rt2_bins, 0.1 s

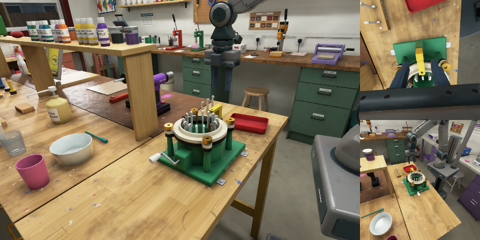R 494 -60 1084, -1 0 -100, -96 28 1, 41. Camera 316 643 1312, 39 -80 -44, -91 -42 -4

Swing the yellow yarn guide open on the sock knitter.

0 128 129 124 128 128 129 160
